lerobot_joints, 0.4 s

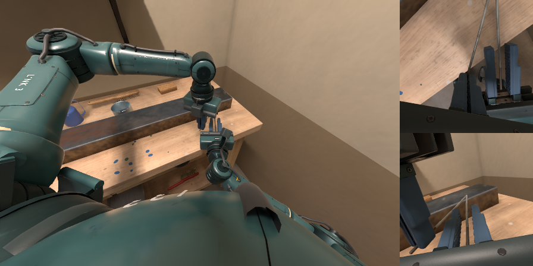R joints 28 8 -70 104 -51 -60 -109, 484 89 981, 96 29 0, 29 -96 2, 18. L joints 100 36 -101 106 96 -83 62, 438 129 990, 0 0 -100, -11 -99 0, 2. Torso joints 415. Camera 104 25 1341, 63 21 -75, 32 -95 0
{"right_j1.pos": 27.8, "right_j2.pos": 7.9, "right_j3.pos": -69.6, "right_j4.pos": 104.2, "right_j5.pos": -51.0, "right_j6.pos": -59.9, "right_j7.pos": -108.7, "right_grip.pos": 16, "left_j1.pos": 100.1, "left_j2.pos": 36.5, "left_j3.pos": -101.1, "left_j4.pos": 105.6, "left_j5.pos": 96.4, "left_j6.pos": -83.1, "left_j7.pos": 61.5, "left_grip.pos": 2, "t1.pos": 414.8}

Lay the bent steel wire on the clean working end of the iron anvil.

{"right_j1.pos": 23.7, "right_j2.pos": 10.5, "right_j3.pos": -71.9, "right_j4.pos": 110.3, "right_j5.pos": -54.4, "right_j6.pos": -62.9, "right_j7.pos": -109.4, "right_grip.pos": 16, "left_j1.pos": 99.7, "left_j2.pos": 34.3, "left_j3.pos": -100.8, "left_j4.pos": 92.9, "left_j5.pos": 97.3, "left_j6.pos": -84.3, "left_j7.pos": 50.0, "left_grip.pos": 0, "t1.pos": 414.7}
